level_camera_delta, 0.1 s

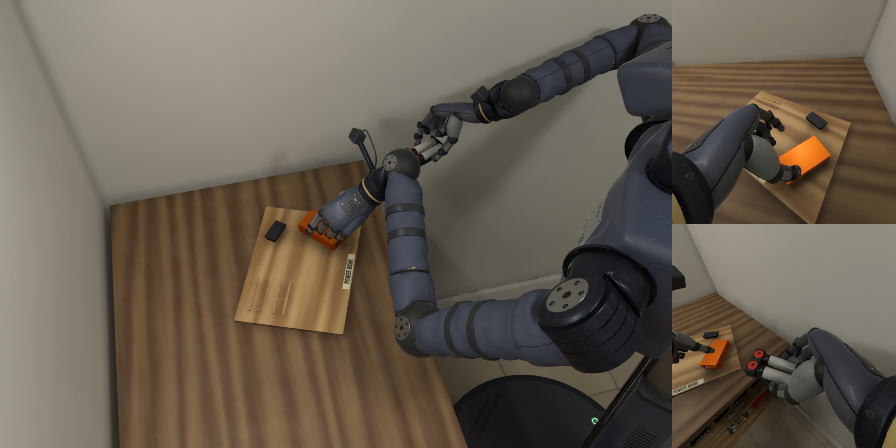R 181 1035 1033, -46 81 -36, -62 0 79, 25, tips 16 19 124, 15 73 125, 6 45 63, -11 43 56, -22 42 51. L -36 1109 896, -31 89 34, 74 0 67, 41, tips 15 -8 125, 15 -85 125, 6 -44 74, -10 -40 66, -22 -39 60. Base. Camera 1192, -1 78 63, 100 1 0

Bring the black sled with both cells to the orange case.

R500500500500500500485t502521495i503479495m500500500r500500500l501499500 L505506513503485503499t500500500i500500500m500500500r500500500l500500500 B500500500
